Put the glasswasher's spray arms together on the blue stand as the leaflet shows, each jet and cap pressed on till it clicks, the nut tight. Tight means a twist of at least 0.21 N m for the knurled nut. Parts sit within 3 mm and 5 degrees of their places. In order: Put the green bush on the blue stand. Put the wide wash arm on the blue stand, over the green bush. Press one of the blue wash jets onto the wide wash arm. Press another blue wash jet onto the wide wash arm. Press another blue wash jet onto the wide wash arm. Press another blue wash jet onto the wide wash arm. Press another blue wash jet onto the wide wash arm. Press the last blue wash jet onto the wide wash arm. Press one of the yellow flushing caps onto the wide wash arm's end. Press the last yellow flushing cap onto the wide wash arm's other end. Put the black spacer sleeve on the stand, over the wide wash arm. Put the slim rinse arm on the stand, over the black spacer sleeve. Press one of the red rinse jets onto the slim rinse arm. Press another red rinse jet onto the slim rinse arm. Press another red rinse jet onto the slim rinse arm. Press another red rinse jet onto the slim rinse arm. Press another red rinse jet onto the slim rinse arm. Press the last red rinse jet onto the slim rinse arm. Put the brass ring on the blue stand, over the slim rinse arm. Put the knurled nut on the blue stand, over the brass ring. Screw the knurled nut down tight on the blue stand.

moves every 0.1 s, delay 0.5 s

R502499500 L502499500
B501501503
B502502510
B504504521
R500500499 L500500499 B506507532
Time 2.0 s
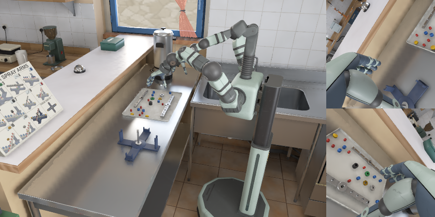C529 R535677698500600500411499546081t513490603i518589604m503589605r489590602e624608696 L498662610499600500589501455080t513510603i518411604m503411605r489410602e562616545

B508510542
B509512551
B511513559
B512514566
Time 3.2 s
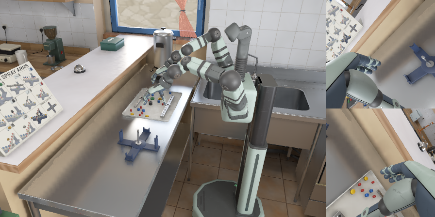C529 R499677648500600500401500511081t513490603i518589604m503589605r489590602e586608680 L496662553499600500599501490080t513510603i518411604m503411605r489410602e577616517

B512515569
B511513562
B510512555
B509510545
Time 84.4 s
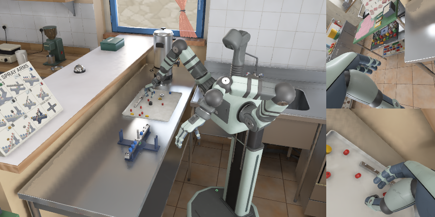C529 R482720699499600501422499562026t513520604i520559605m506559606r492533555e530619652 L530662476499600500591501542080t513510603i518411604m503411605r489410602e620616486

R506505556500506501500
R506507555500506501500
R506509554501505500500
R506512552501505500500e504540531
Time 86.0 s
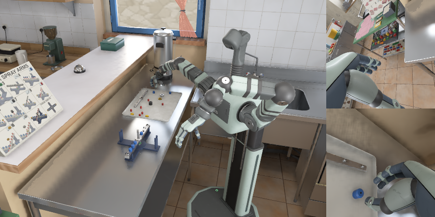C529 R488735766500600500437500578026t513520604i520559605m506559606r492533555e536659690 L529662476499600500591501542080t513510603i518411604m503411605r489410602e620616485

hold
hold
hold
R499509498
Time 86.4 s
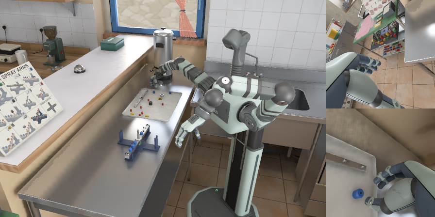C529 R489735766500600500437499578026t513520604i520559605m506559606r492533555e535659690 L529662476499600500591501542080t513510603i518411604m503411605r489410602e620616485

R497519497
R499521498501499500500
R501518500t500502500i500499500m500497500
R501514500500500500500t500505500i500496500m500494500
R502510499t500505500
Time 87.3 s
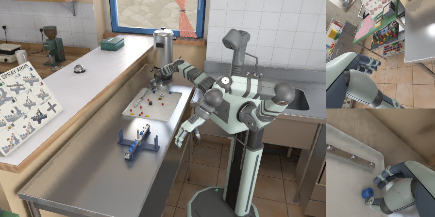C529 R487743765500600501436499577026t513520604i520558605m506558606r492533555e535664691 L529662476499600500591501542080t513510603i518411604m503411605r489410602e620616486

Ri500495500
Rt500504499i500499500m499497499
Rt501511497i500499499m500494498r500500499
Rt501510498m500495499r500500498
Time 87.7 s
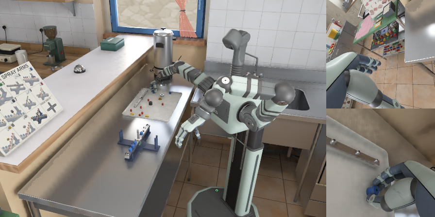C529 R487746765500600501437499577015t513525605i520553605m506551606r492533555e536666691 L529662476499600500591501542080t513510603i518411604m503411605r489410602e620616485

R501497499
R501489499t500508498i499497499m500495498r500500497
R500480497t500509498i499496499
R500472488500499500500r500500498
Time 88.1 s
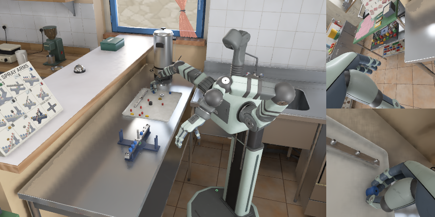C529 R487746765500600501437499577015t513523605i520550606m505551605r492533555e536666691 L529662476499600500591501542080t513510603i518411604m503411605r489410602e620616485

R499468476500498500500r500500498
R499469463500497500500r500500498
R498474452500497500500
R498480447500497500500r500501498
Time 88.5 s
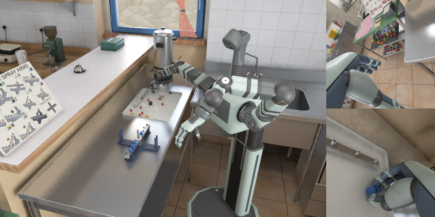C529 R487744765500600501437499577013t513526605i520552605m505550606r492534553e535665691 L529662476499600500591501542080t513510603i518411604m503411605r489410602e620616485

R498485445500497500500t500510497i499495498m500494497
R498488445500497499500t501511497m500493497
R498490444499497499500t501512496i499494498r500501499
R498491442499496500500r500501499
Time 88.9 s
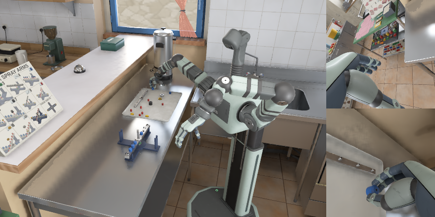C529 R486732756500600501435499576012t513526605i520552605m505550606r492534550e531649683 L529662476499600500591501542080t513510603i518411604m503411605r489410602e620616485

R498492442499496500500m499493497
R498493443500497499500r500501499
R497494444500497499500
R497496444500497500500t501510497i499495498m500494497
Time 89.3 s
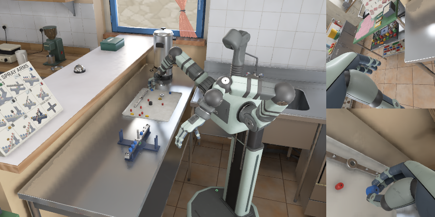C529 R485726734499600502432498573012t513526605i520551605m506550605r492535549e526633667 L529662476499600500591501542080t513510603i518411604m503411605r489410602e620616486

R497496443499497500500t500508498i499496499m500495498
R498497444499497500500
R498497445500497500500
R498498444500497500500
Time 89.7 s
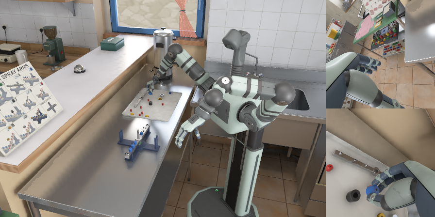C529 R483722709499600501428499570012t513526604i520552605m505550605r492536548e525624651 L530662476499600500591501542080t513510603i518411604m503411605r489410602e620616486

R497499445500497500500
R497500444500496500500
R497500444500496499500
R497500444500497499500
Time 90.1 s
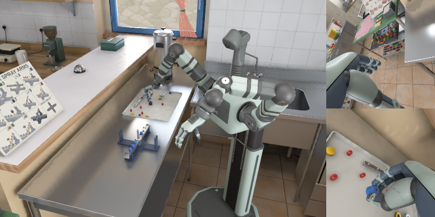C529 R481721685499600501425499566012t513526605i520552605m505549605r492536547e525619634 L529662476499600500591501542080t513510603i518411604m503411605r489410602e620616486

R497501445500497500500
R498502445499497500500e515503472
R497503445499497500500e513498486
R496503446500497500500t501510497m500495498e508496496
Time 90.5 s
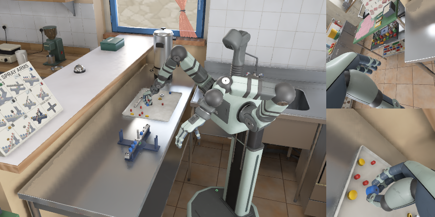C529 R479721662499600501422499563012t513526605i520552605m505549605r492536547e528618615 L530662476499600500591501542080t513510603i518411604m503411605r489410602e620616486

R496504448500497500500e502499500
R497506452499497500500t501511497m500494498e497501501
R498506460499497501500t500510497e496505497
R499507470t500511497i499495498m499494497e494507496
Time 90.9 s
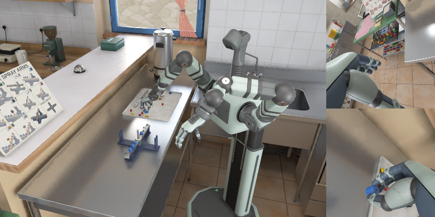C529 R477722637500600501419499559012t513526605i520552605m505549605r492536547e535619599 L530662475499600500591501542080t513510603i518411604m503411605r489410602e620616486

R499508480500499500500e491507499
R500505490e492505501
R500502498
Rt500509497i499496499m500496498
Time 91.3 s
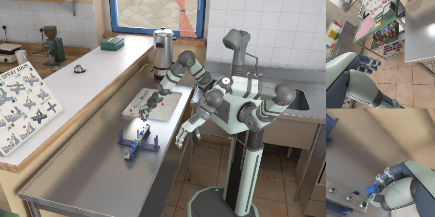C529 R475724615500600501417500556012t513526605i520552605m505549605r492536547e537618598 L530662476499600500591501542080t513510603i518411604m503411605r489410602e620616486

Rt500509498
hold
Rt500508498
hold
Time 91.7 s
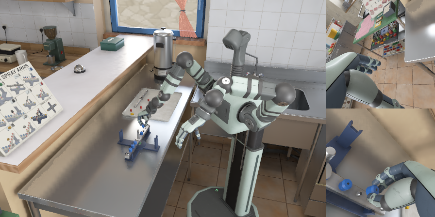C529 R474726605500600501416499554012t513526605i520552605m505549605r492536547e535620597 L530662475499600500591501542080t513510603i518411604m503411605r489410602e620616485

R500500502
hold
hold
hold
